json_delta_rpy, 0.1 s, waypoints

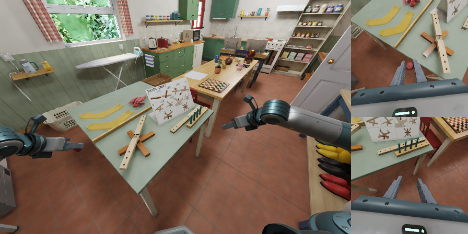R 543 -389 223, 58 8 -81, 14 -99 0, 54. L 544 385 222, 55 -8 -83, -14 -99 0, 27. Base. Head -10 40. Camera 136 -16 682, 75 -13 -65, -17 -98 0

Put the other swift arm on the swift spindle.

{"right": {"position": {"x": -0.1, "y": 1.3, "z": 0.6}, "rotation": {"roll": -0.1, "pitch": -0.1, "yaw": 0.0}}, "left": {"position": {"x": -0.1, "y": 1.3, "z": -0.5}, "rotation": {"roll": -0.3, "pitch": 0.0, "yaw": 0.1}, "grip": 0.13}, "base": {"forward": 29.7, "left": -85.7, "turn_left": 10.5}, "head": {"pan": -0.8, "tilt": -0.6}}
